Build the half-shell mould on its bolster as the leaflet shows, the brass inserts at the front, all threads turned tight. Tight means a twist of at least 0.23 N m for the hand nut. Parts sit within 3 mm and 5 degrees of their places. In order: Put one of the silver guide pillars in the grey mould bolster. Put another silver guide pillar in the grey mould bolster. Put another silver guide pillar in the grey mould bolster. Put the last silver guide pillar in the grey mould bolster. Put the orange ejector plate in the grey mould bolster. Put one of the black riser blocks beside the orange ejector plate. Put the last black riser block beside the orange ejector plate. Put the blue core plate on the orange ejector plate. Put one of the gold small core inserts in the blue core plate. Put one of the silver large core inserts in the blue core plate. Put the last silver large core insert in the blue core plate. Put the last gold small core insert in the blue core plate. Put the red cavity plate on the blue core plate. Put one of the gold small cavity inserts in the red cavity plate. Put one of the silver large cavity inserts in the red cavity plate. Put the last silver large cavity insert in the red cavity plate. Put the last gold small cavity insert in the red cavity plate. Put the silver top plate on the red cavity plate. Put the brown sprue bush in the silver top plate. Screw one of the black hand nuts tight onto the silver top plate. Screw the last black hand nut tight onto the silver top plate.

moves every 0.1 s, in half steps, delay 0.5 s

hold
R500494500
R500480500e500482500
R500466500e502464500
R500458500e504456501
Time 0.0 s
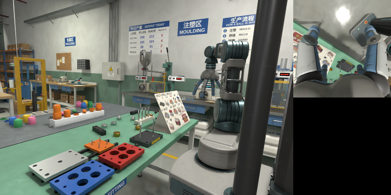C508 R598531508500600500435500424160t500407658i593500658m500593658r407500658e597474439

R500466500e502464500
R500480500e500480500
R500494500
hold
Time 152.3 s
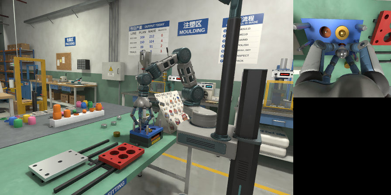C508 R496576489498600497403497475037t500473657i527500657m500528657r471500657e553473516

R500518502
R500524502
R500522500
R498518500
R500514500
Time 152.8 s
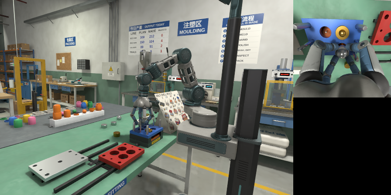C508 R496576489498600497403497475037t500473657i527500657m500528657r471500657e553473515

R500508500
hold
hold
R500502500t500511496i483500493m500483493r517500493
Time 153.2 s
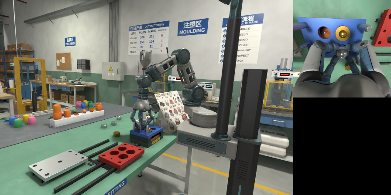C508 R495581489498600497403498475037t500473657i527500657m500528657r471500657e550474515

Rt500499500i500500499m500499500r500500501
Rt500498500i502500500m500502500r498500500
Rt500496500i504500500m500504500r496500500
R500502502498500502500t500494500i506500500m500505500r493500500
Rt500493501r492500501
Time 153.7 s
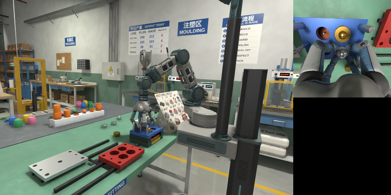C508 R495582489498600497403497475037t500472657i527500657m500529657r471500657e550474514

Rt500493501m500503500r492500501
hold
R502496500t500495501r495500501
R502484500
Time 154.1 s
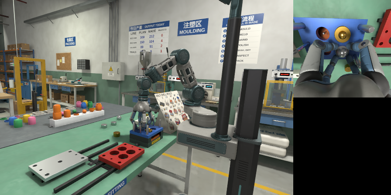C508 R495582489498600497403497475043t500470657i531500658m500532658r470500657e550474514

R500462500t500499500r501500500
R500438500t500503500r503500500
R494438513r504500500
R483460534502500500500
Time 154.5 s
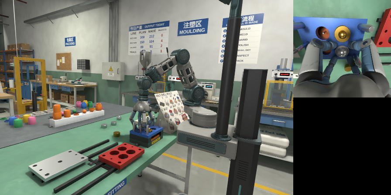C508 R495582489497600496403497475052t500464657i536500658m500535658r463500657e550474515

R468484560
R455500582504500501500
R449506597504500503500
R448510603504502503500
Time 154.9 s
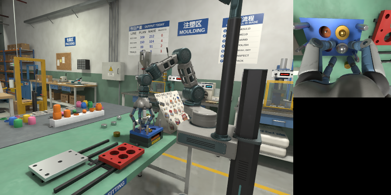C508 R495571490497600496403496475053t500464658i536500658m500535658r463500658e555471517

R448508603503502505500
R448508601505500505500
R448508601505500505500
R448510601506502503500
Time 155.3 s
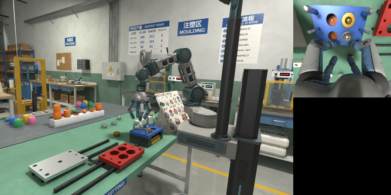C508 R488570503497600498403496475052t500464658i536500658m500535658r464500658e552472521

R448510603506502503500e461530532
R446508601e462532535
R448508601503500505500e458534538
R446508601505502505500e458536536
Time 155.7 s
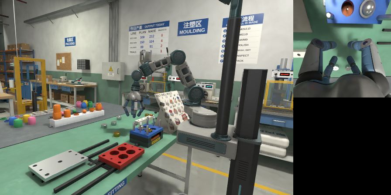C508 R477571524495600500403495475052t500464658i536500658m500535658r464500658e545476527

R446510601505502505500
R446508601505500505500
R446508601505500505500
R446508601505502505500
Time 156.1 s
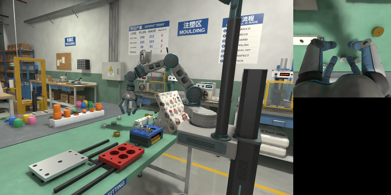C508 R466573546493600502403494476052t500464658i536500658m500535658r464500658e536482534

R449508595
R452508590503500505500
R460508573505500505500
R472504550
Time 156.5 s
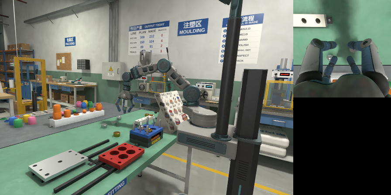C508 R455575567491599505403492476052t500464658i536500658m500535658r464500658e526491543

R484500526
R493500509
hold
hold
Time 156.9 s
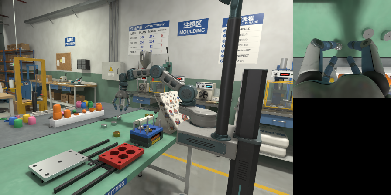C508 R445577589489599507403491477052t500464658i536500658m500535658r464500658e516502550

hold
hold
hold
R500510498t500496500i504500500m500504500r496500500
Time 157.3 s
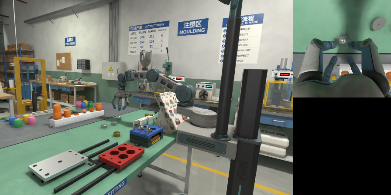C508 R443577592488599508403490477052t500464658i536500658m500535658r464500658e513505551

R500522498
R500544498498500498500
R502562498499500496500
R502574498e491538507
R500572498498500498500
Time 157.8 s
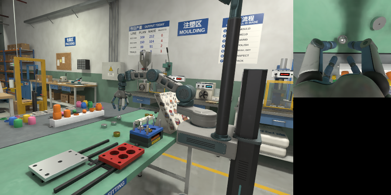C508 R443577592488599509403490477052t500464658i536500658m500536658r464500658e513505551

R502554500
R500534500
R500514500
hold
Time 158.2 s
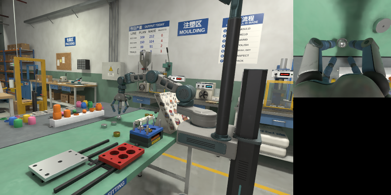C508 R443589591490599508403492477060t500460658i540500658m500539658r461500658e511511552

hold
hold
hold
hold
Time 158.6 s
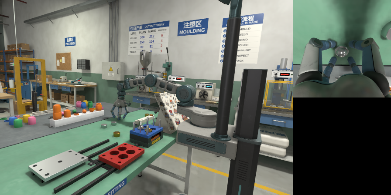C508 R443598591491599507403492477060t500460658i540500658m500539658r461500658e510515553

Rt500513500i487500500m500488500r513500500
Rm500487500
Rt500513500i487500500m500487500r513500500
Rt500505498i492500497m500492497r509500497
Rt500512493i482500491m500482491r520500490
Rt500513492i480500489m500480489r522500488
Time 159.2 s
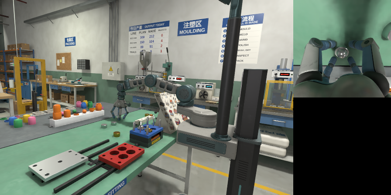C508 R443598591490599507403492477055t500463658i538500658m500538658r463500658e510515553

R500492500t500512495i483500492m500482492r519500491
R500480498t500513495i480500491m500480491r521500490
R505466483500506500500t500516493i476500488m500476488r525500487
R512456459498516500500t500518492i473500486m500473486r528500485
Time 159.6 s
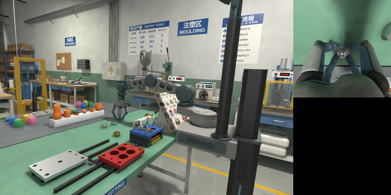C508 R443598591490599507403492477039t500471658i529500658m500529658r471500658e510515553

R517454432498526500500t500520491i470500484m500470484r531500483
R522464410498532500500
R526476399496536499500
R528480397496538499500
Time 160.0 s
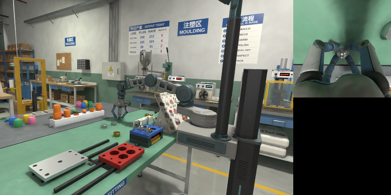C508 R443595590491599507403492479038t500472657i528500657m500529657r471500657e511512552

R528480397496540499500
R526480395496540497500
R526480395496538497500e523468453
R526480395496538497500e523474455
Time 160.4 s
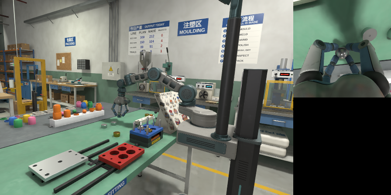C508 R448587571492599508400492504037t500472657i528500657m500528657r472500657e517500544

R528478397498540500500
R526478397498540500500
R526480397498538498500
R528480399498538498500
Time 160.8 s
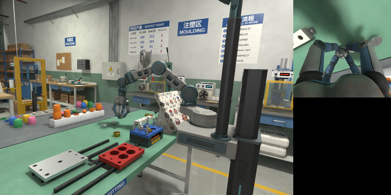C508 R454583549495600508405493531037t500472657i528500657m500528657r472500657e522491533

R535480404498538500500
R544480414498540500500
R554480427498540498500
R564480439498540498500
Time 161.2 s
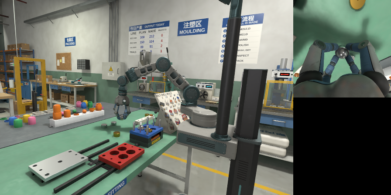C508 R459580530497600508416493554037t500472657i528500657m500528657r472500657e526485524

R576480451498538498500
R587480463500538500500
R595480472500540498500
R601480477500540498500
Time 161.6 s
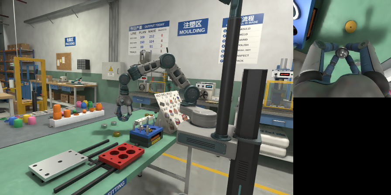C508 R469576511500600508437494577037t500472657i528500657m500528657r472500657e532480517

R596488482500536498500
R581502486500530498500
R554516490500520498500e532500503
R527526496500510498500
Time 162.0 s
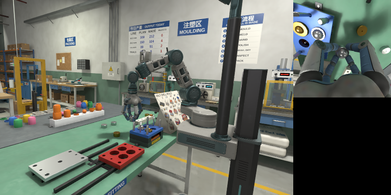C508 R487572503503600508461494592037t500472657i528500657m500528657r472500657e545474516

R510522500
R500510500
hold
hold
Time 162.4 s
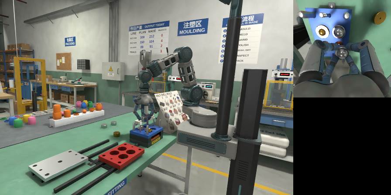C508 R501573500504600508478493597037t500472657i528500657m500528657r472500657e556470517

hold
hold
R500508500
R500516500
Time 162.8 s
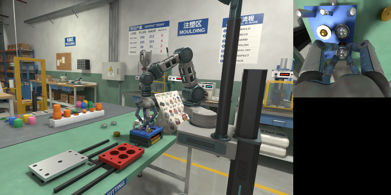C508 R503576500505600508479493598037t500472657i528500657m500528657r472500657e556471517

R500522500
R500522500
R500520500
R500514500
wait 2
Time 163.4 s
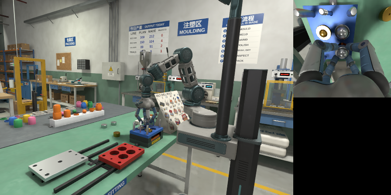C508 R502578500505600508479493598037t500472657i528500657m500528657r472500657e554472516

R500502500t500514494i477499489m500477489r524499488
Rt500505498i492500497m500492497r509500497
Rt500499500i501500500m500501500r499500500
Rt500497500i503500500m500503500r497500500
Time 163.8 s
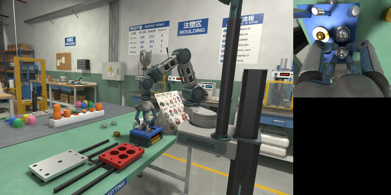C508 R502582500505600508479493598037t500472656i528500657m500528657r472500657e552473516

Rt500495500i505500500m500504500r496500500
Rt500496500
hold
Rt500497501i504500501
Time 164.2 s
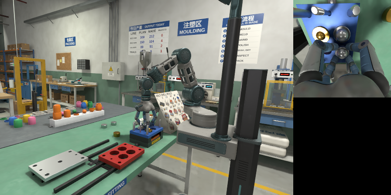C508 R502582500505600508479494598039t500471657i529500657m500530657r470500658e552473516

R500500500
R500488500
R500472500
R500446500m500501500r499500500
R499426504
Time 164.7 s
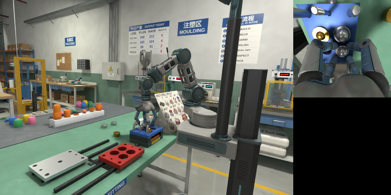C508 R502582500505600508479494598047t500468656i532500656m500533657r466500658e552473516

R490426525m500502500r498500500
R480442550500500500500t500499500i501500500r499500500
R470472578498500500500
R462496599
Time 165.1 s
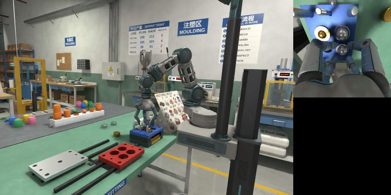C508 R502574500505600508479494598049t500466657i535500657m500534657r466500658e555471517

R459510609
R459512609500500502500
R465512610
R472510613500500502500
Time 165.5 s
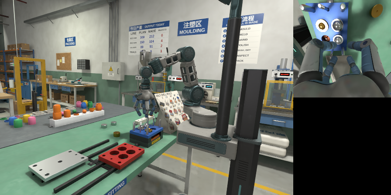C508 R499564509504600507479494598051t500465657i535500657m500535657r465500658e559469521

R484510615500500502500
R496512617500500502500
R513512615500500502500e505516543
R525512611500498502500e516514543
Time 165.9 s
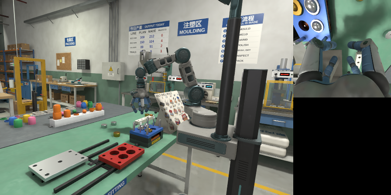C508 R491566532504600506479495598052t500465657i535500657m500536657r465500658e554472527

R540510607500498502500e524512542
R551510603500500502500
R559510600500500502500
R564510597498500502500
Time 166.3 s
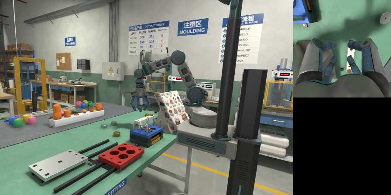C508 R490569556504600504479496598052t500465657i535500657m500536657r465500658e551475536

R566510595
R566508595
R566508595500500502500
R566510595
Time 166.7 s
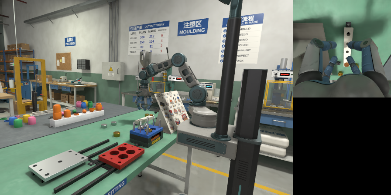C508 R500571578502600503478497598052t500465657i535500657m500536657r465500658e557477544

R566510595
R566510595500500500500e523528550
R566510595498500500500e524534552
R566510595
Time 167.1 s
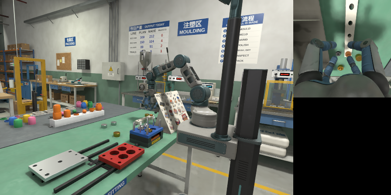C508 R515573600501600502478499598052t500465657i535500657m500536657r465500658e563479553

R561510590500500502500
R553508579
R541506559
R525504536
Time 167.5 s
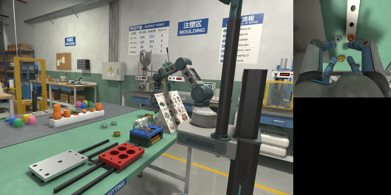C508 R529575620501600500478500597052t500465657i535500657m500536657r465500658e568484563

R510500516
R501500504
R500500500500500500500
hold
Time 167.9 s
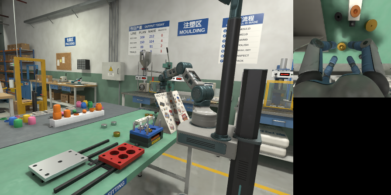C508 R540577635500600500478500597052t500465657i535500657m500536657r465500658e571490573

hold
R500508500t500496500i504500500m500504500r496500500
R498522500
R498546498
R498564498
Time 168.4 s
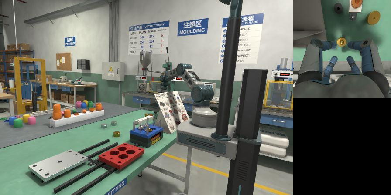C508 R540577636500600500478500597052t500465657i535500657m500536657r465500658e571491574

R501572496
R500570498
R500554500e498524510
R500534500e501518506
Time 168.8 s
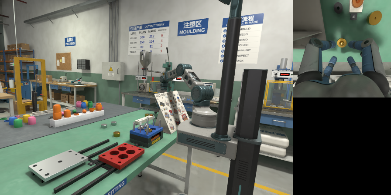C508 R540582636500600500478500597059t500461657i539500657m500539657r461500658e571493575

R500514500e502510502
R500504500
hold
hold
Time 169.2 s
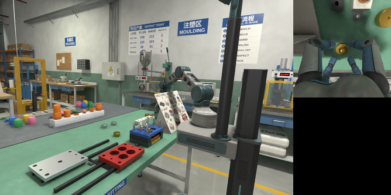C508 R540596635500600500478500597060t500461657i539500657m500539657r461500658e569498578

Rt500505500i494500500m500494500r507500500
Rt500511500i488500500m500488500r513500500
Rt500511500i488500500r513500500
Rt500510500i490500500m500490500r506500500
Rt500501500i499500500m500499500
